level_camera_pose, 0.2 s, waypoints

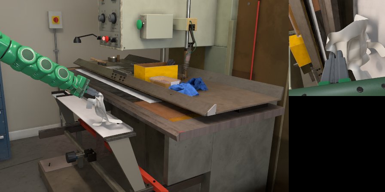R -230 350 1358, 70 50 51, -40 87 -29, 2. Camera 1295, 0 25 97, 100 -1 0
R443587590570550551460587471002

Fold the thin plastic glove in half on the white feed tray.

R440590588570550551460587471005
